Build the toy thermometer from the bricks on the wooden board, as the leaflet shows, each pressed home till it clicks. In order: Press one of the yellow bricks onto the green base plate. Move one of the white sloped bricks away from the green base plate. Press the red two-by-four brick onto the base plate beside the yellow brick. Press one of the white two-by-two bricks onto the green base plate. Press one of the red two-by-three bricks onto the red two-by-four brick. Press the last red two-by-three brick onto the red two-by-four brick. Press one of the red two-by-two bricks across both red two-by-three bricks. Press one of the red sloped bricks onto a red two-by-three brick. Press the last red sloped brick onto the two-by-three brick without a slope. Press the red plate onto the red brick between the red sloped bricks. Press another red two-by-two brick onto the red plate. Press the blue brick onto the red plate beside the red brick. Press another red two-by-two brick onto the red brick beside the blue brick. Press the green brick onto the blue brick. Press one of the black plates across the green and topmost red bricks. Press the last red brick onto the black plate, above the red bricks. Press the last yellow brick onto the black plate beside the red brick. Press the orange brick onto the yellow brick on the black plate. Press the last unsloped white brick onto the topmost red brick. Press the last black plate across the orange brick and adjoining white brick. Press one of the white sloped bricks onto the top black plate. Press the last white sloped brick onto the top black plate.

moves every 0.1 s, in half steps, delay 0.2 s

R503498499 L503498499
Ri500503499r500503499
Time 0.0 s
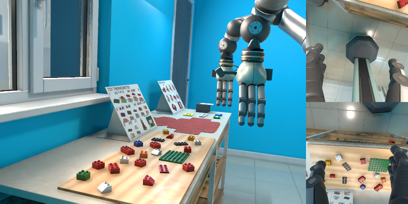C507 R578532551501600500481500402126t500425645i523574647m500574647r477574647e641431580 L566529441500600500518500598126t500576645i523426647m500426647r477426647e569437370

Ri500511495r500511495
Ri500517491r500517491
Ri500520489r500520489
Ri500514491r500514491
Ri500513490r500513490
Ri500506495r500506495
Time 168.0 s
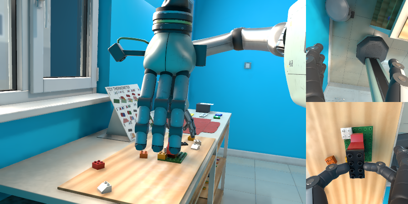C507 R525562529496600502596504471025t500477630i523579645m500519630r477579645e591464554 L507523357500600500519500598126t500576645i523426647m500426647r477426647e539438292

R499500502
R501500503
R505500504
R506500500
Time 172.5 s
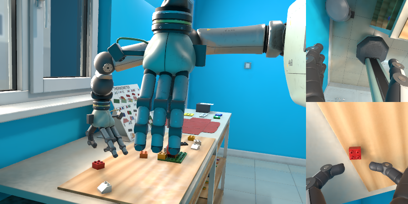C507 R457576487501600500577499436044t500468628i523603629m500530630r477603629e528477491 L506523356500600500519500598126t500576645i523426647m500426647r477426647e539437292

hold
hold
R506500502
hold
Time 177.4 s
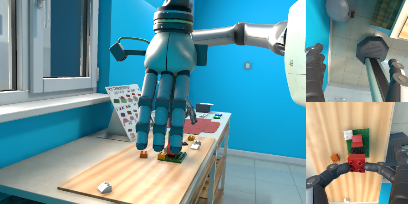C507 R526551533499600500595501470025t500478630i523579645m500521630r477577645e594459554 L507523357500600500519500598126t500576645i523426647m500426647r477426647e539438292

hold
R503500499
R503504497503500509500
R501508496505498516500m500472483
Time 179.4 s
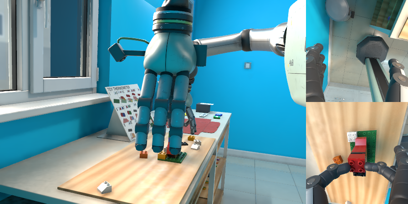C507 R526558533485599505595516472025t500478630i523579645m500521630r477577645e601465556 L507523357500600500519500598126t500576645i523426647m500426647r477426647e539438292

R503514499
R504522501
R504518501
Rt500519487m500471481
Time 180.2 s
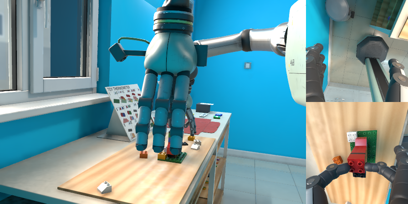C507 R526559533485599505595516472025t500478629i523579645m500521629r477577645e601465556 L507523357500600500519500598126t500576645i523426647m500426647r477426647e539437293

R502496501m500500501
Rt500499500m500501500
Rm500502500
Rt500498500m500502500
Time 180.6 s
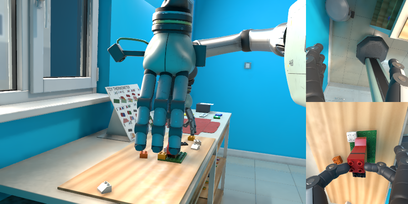C507 R526559533485599505595516472026t500477630i523579645m500520629r477577645e601465556 L506523357500600500519500598126t500576645i523426647m500426647r477426647e539438293

R503494499t500495500i500502499m500506500r500502499
R503486499t500491500i500512493m500509500r500512493
R501478498i500517490m500507501r500514492
R501470498i500517489r500514492
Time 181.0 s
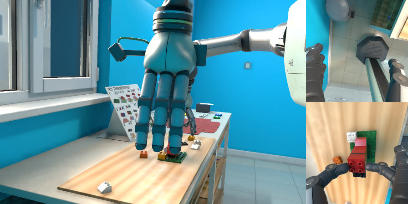C507 R526559533485599505595515472028t500476629i523579645m500522630r477577645e601465556 L507523357500600500519500598126t500576645i523426647m500426647r477426647e539438293

R501456498t500498500i500512492r500515490
R503450499i500506495r500512492
R503466499i500504496
Ri500504496r500504496
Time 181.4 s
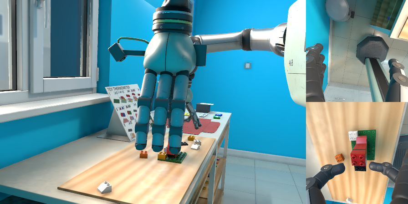C507 R526553533485599505595516472043t500469629i523596635m500530630r477591637e603464556 L507523357500600500519500598126t500576645i523426647m500426647r477426647e539437293

hold
Rr500501499
hold
hold
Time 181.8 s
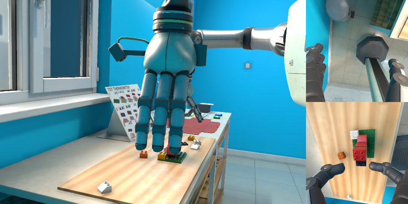C507 R526547533485599505595516472044t500468629i523601630m500530630r477601630e603463556 L507523357500600500519500598126t500576645i523426647m500426647r477426647e539438293

R501498496
R499496496
hold
R501498498
hold
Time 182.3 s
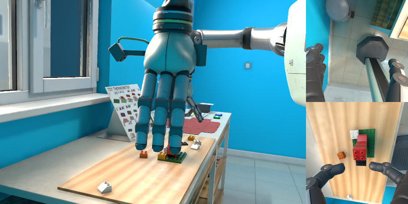C507 R526547533485599505595515472044t500468629i523602629m500530630r477602629e603463556 L507523357500600500519500598126t500576645i523426647m500426647r477426647e539438293

hold
B500501497
B500506484
B500513466
B499519454
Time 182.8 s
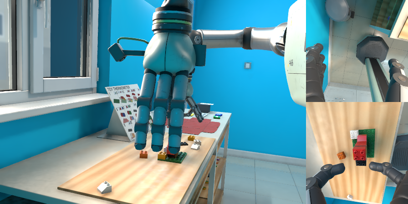C507 R526547533485599505594515471044t500468629i523602629m500530630r477602629e603463556 L506523358500600500520500598126t500576645i523426647m500426647r477426647e539438293

B499520451
B500516459
B500508478
hold
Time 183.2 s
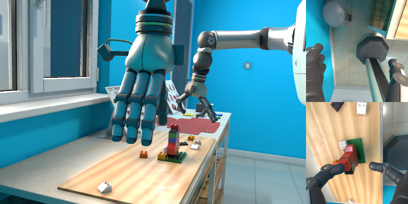C507 R543547536486599507590516458044t500468629i523602629m500530630r477602629e620463550 L499523365500600500533500595126t500576645i523426647m500426647r477426647e524438296

hold
hold
hold
hold
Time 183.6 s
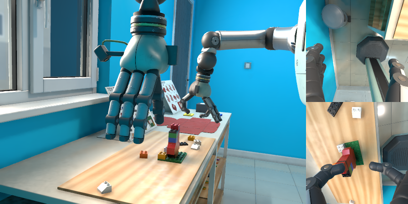C507 R545548538486599507589515456044t500468629i523602629m500530630r477602629e625463547 L498523367500600500535500594126t500576645i523426647m500426647r477426647e519437298

hold
hold
hold
hold
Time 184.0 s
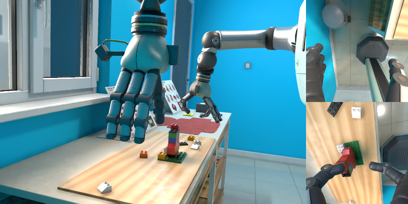C507 R545547537486599507589516456044t500468629i523602629m500530630r477602629e625463548 L498523367500600500535500594126t500576645i523426647m500426647r477426647e519437298

R503488511
R505478529501498498500
R508488558499496497500
R510506583497496495500
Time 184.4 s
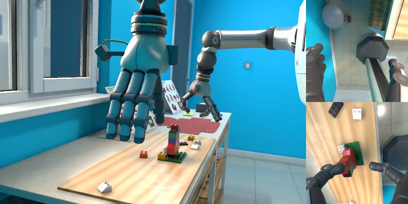C507 R545547538486599507589515456044t500468629i523602629m500530630r477602629e625463548 L498523367500600500535500594126t500576645i523426647m500426647r477426647e519438298

R513522595497496495500
R512530599499494496500
R512536597500494494500
R511538594500496494500e464496501
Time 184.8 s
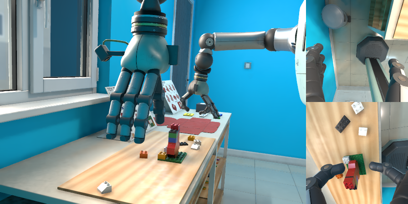C507 R547547555489599505590512459044t500468629i523602629m500530630r477602629e626464548 L498523367500600500535500594126t500576645i523426647m500426647r477426647e519438298

R510540592499496496500e456496500
R510542592499494496500e446502499
R512548590500494494500
R511550588500494494500
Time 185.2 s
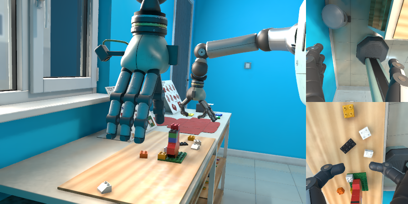C507 R549558579494600502593506463044t500468629i523602629m500530630r477602629e620464548 L498523367500600500535500594126t500576645i523426647m500426647r477426647e519438298

R508554578499496496500
R507554568499496496500
R507548549e420562480
R503540528503498499500e440564478
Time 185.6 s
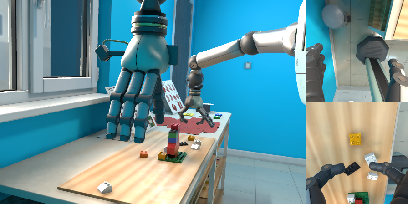C507 R551568595498600500594502466044t500468629i523602629m500530630r477602629e603469546 L498523367500600500535500594126t500576645i523426647m500426647r477426647e519437298

R503522509e467540485
R502504501e485514493
R503496499500500500500e491498497
Re491498497
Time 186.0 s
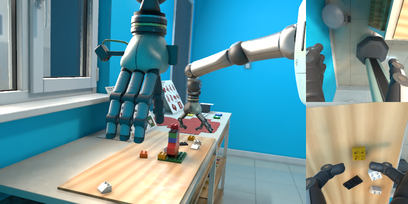C507 R552578603500600500595500468044t500468629i523602629m500530630r477602629e590480542 L498523367500600500535500594126t500576645i523426647m500426647r477426647e519437298

hold
hold
R503498497
R505508497
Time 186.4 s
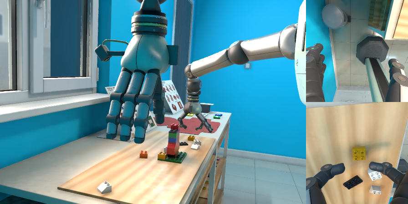C507 R552578603500600500595500468044t500468629i523602629m500530630r477602629e590479542 L498523367500600500535500594126t500576645i523426647m500426647r477426647e519438298

R507526498502502501500
R506540500t500505499m500497500
R504538499500502500500t500506499m500495500
R501528498t500506500
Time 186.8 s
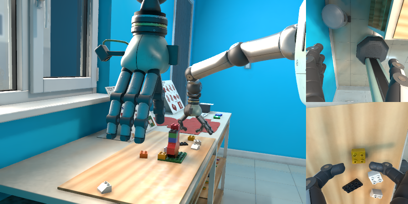C507 R552580603500600500595500468044t500468629i523602629m500530630r477602629e590481542 L498523367500600500535500594126t500576645i523426647m500426647r477426647e519438298

R501518496t500504500m500495500
R503508497t500503500m500495500
R501502496m500495500
Rt500502500m500501500
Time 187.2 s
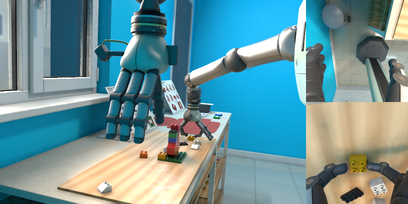C507 R553588603500600500594500467033t500474629i523602629m500525630r477602629e586487540 L498523367500600500535500594126t500576645i523426647m500426647r477426647e519438298

Rt500503500
Rt500503500
R503498497t500504500
Rt500501500
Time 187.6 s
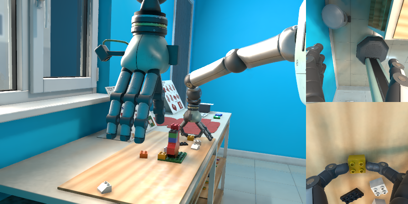C507 R553588603500600500594500467030t500476629i523602629m500524630r477602629e586488539 L498523367500600500535500594126t500576645i523426647m500426647r477426647e519438298

Rt500505497i500498502m500489496r500498502
R503494497t500512493i500496504m500477488r500494505
R501490496t500518488i500494505m500469480
R501484496t500518489i500494505m500472482r500494505
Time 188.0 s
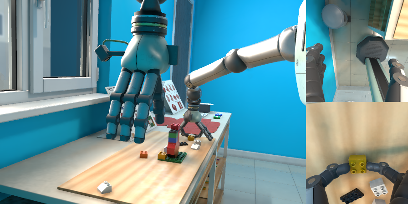C507 R553588603500600500594500467026t500479629i523602630m500523630r477602630e586488539 L498523367500600500535500594126t500576645i523426647m500426647r477426647e519438298

R501476496t500520488i500494505m500471482r500494505
R501466490t500520487i500494505r500493505
R499452479i500493505r500493505
R491444457i500493505
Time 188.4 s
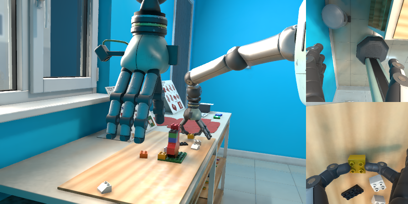C507 R553586603500600500594500467025t500479630i523596635m500521629r477596635e587485540 L498523367500600500535500594126t500576645i523426647m500426647r477426647e519438298

R480436434i500496503r500494503
R473436417498498499500i500496502r500495503
R469442410t500520486i500498501r500495503
R466448406498498499500i500499500r500495503
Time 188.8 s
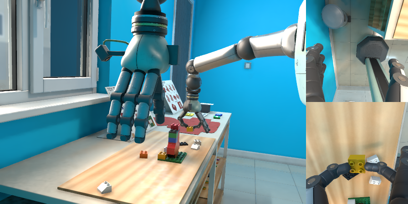C507 R549572593500600501594501467025t500478630i523589640m500521630r477587641e599474545 L498523367500600500535500594126t500576645i523426647m500426647r477426647e519438298

R466450406i500497502r500496502
R464454404498498499500
R465456402e489472496
R463458401500498500500i500499500r500499500e479460493
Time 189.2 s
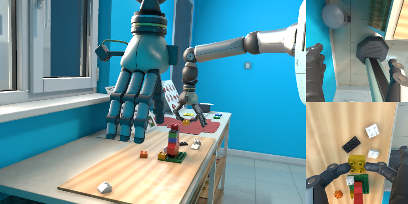C507 R541561573500600500595500468025t500479630i523586642m500521630r477582644e607468547 L498523367500600500535500594126t500576645i523426647m500426647r477426647e519437298

R465462402e473466491
R465468402498498499500r500498501e466472489
R463470401498496499500i500498501m500471482r500497501e461466485
R464476400i500496502e455470483
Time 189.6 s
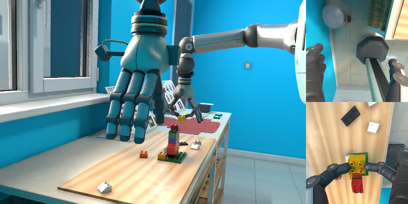C507 R533552552500600501595500470025t500479630i523584643m500521630r477580644e605461546 L498523367500600500535500594126t500576645i523426647m500426647r477426647e519437298

R465484402
R469498416497498501500
R480516441
R491522470t500520485i500498501m500472482
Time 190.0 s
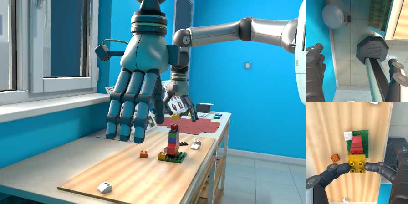C507 R526548533500600501596500471025t500479630i523581644m500521630r477577645e596455543 L498523367500600500535500594126t500576645i523426647m500426647r477426647e519437298

R497512489
hold
hold
hold
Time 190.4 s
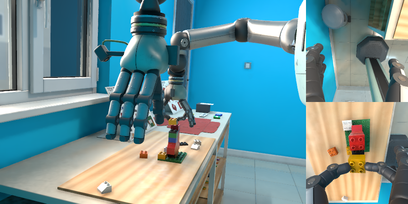C507 R523552524500600500596500472025t500479630i523579645m500521630r477577645e591457541 L498523367500600500535500594126t500576645i523426647m500426647r477426647e519438298

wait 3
R502498501
hold
hold
R504504499505500510500
R508510501508500520500
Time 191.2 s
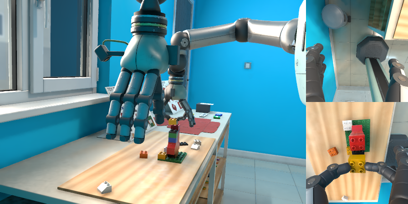C507 R523552524500600500596500472025t500479630i523579645m500521630r477577645e591457541 L498523367500600500535500594126t500576645i523426647m500426647r477426647e519438298

R508516501507500517500
R506520502
R501522503
R499520502
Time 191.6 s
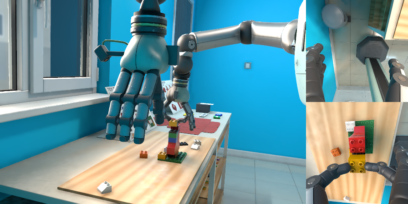C507 R523554525490599504595511472025t500479630i523579645m500521630r477577645e597459544 L498523367500600500535500594126t500576645i523426647m500426647r477426647e519438298

R499512502
R501502503
hold
R506502502
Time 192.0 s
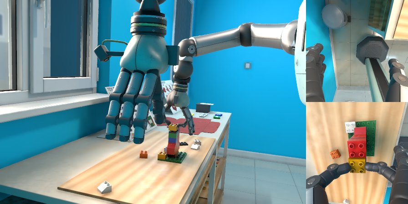C507 R523558525489599504595511472025t500479630i523579645m500521630r477577645e597460544 L497523367500600500535500594126t500576645i523426647m500426647r477426647e519438298

R508502501
R509502499t500520485m500471483
R507504498
R504506499
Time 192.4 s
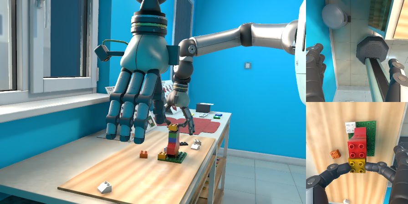C507 R523558526489599504595512472025t500479630i523579645m500521630r477577645e597461544 L498523367500600500535500594126t500576645i523426647m500426647r477426647e519438298

R503514499
R501524498
R503526499t500519487m500470481
hold
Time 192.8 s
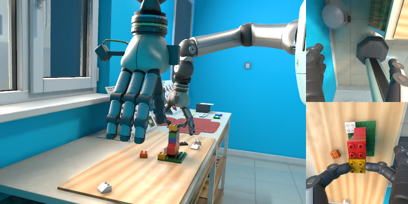C507 R523558525489599504595512472025t500479629i523579645m500522630r477577645e597461544 L498523367500600500535500594126t500576645i523426647m500426647r477426647e519437298

hold
hold
R503508499t500520489m500471484
R503498499e493490496
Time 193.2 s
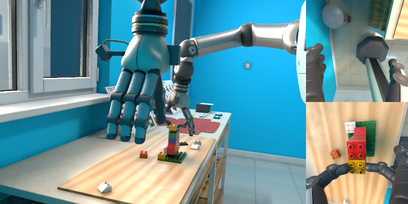C507 R523558525489599505595512472026t500478628i523579645m500521628r477577645e597461544 L498523367500600500535500594126t500576645i523426647m500426647r477426647e519437298

R497494501e491488495
R497496503e494498498
R504498501
R509498499t500520487m500471481
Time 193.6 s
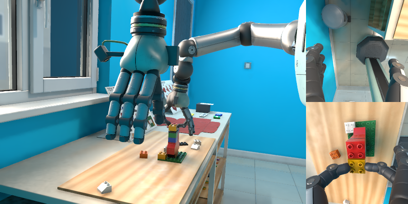C507 R523558525490599504595511472025t500478629i523579645m500521629r477577645e596460543 L497523367500600500535500594126t500576645i523426647m500426647r477426647e519438298

R511500499
R511500497
R507502498
R503504499
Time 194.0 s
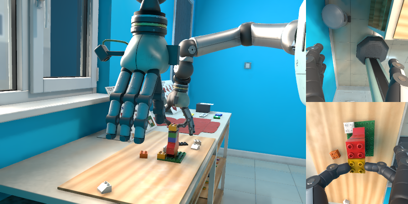C507 R523558526489599504595511472025t500478629i523579645m500521630r477577645e597460544 L498523367500600500535500594126t500576645i523426647m500426647r477426647e519438298

R498514499
R499522497
R503520497
hold
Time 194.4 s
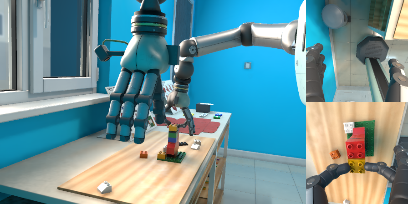C507 R523559526489599504595512472025t500478629i523579645m500521630r477577645e597460544 L498523367500600500535500594126t500576645i523426647m500426647r477426647e519438298

hold
hold
R505506497t500511495m500483493
R505498497t500500501m500499500
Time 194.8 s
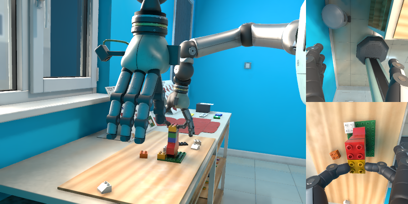C507 R523559526488599504595512472025t500478629i523579645m500521629r477577645e597461544 L498523367500600500535500594126t500576645i523426647m500426647r477426647e519438298

Rt500499500
R503498497m500501500
Rt500499500m500501500
Rt500498500m500502500
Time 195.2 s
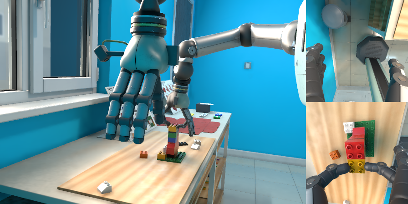C507 R523559526489599504595511472026t500477629i523579645m500521630r477577645e597461544 L497523367500600500535500594126t500576645i523426647m500426647r477426647e519438298

R501494498t500494500i500502499m500505500r500502499
R503486499t500490500i500512493m500508501r500512494
R503478499t500492500i500517490r500517491
R503474499500502500500t500495500i500518488r500516490
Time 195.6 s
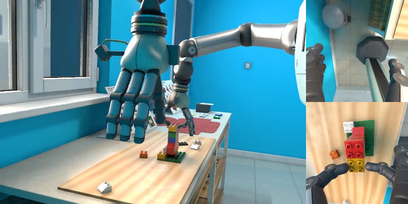C507 R523558525489599504595511472032t500474629i523579645m500524630r477578645e597460544 L498523367500600500535500594126t500576645i523426647m500426647r477426647e519438298

R498476499500506500500i500513491r500513491
R494482498500514500500i500508493r500510492
R488486498500526500500i500505496m500501500
R482488498499536502500t500501500r500504496
